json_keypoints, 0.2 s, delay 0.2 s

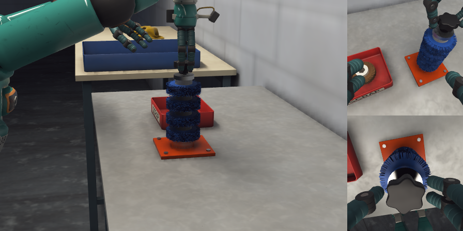R 595 -103 229, -1 -1 -100, -22 -98 1, 53, tips 0 -35 145, 12 35 146, -12 35 147. L 513 54 258, 65 -39 -65, -51 -86 0, 104, tips 0 61 146, 12 -60 147, -12 -60 147. Base. Camera 222 -1274 464, 27 92 -29, 96 -28 0
{"right": {"points": [596.0, -101.8, 349.1, 603.3, -67.0, 228.8, 587.2, -138.3, 229.4], "thumb": [0.0, -35.4, 145.1], "index": [11.5, 35.0, 146.0], "middle": [-11.5, 34.7, 146.9]}, "left": {"points": [433.9, 100.8, 335.5, 481.2, 1.0, 257.9, 543.8, 107.7, 257.4], "thumb": [0.0, 60.9, 145.8], "index": [11.5, -59.9, 147.0], "middle": [-11.5, -59.7, 146.9]}, "base": [0.0, 0.0, 0.000]}

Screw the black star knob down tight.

{"right": {"points": [595.4, -102.6, 349.4, 572.4, -73.7, 229.5, 617.5, -131.8, 229.4], "thumb": [0.0, -34.9, 145.1], "index": [11.5, 35.5, 146.1], "middle": [-11.5, 34.5, 147.0]}, "left": {"points": [433.8, 100.8, 335.8, 481.0, 0.8, 258.2, 543.9, 107.8, 257.7], "thumb": [0.0, 60.8, 145.9], "index": [11.5, -60.3, 146.9], "middle": [-11.5, -60.1, 146.8]}}
